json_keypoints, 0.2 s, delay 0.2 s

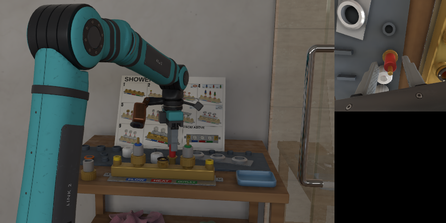R 635 -336 72, 0 0 -100, -100 -5 0, 45. Camera -603 -155 421, 97 -13 -19, -13 -99 1
{"arm": {"points": [635.2, -336.0, 191.8, 667.4, -334.1, 71.7, 602.5, -337.6, 71.8]}}

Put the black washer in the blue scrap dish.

{"arm": {"points": [620.0, -328.7, 241.9, 652.2, -326.9, 121.8, 587.3, -330.4, 122.0]}}
